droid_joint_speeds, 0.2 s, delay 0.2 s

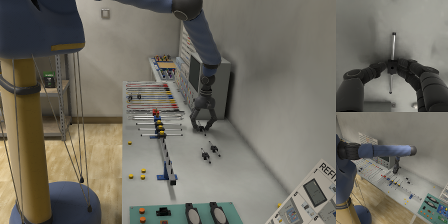R joints 77 73 -116 94 -52 -7 -34, 570 -653 23, -1 0 -100, -81 59 1, 30, tips 0 -27 176, 15 26 178, -15 26 178. Torso joints 905. Base. Camera -588 -1599 676, 64 67 -37, 74 -67 6

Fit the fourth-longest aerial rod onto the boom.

[0.00, 0.00, 0.00, 0.00, 0.00, 0.00, -0.01, 0.96, 0.000, 0.017, 0.000, 0.000, -0.010, -0.004, 0.000, -0.009, -0.004, 0.000, 0.000, 0.000, 0.00]
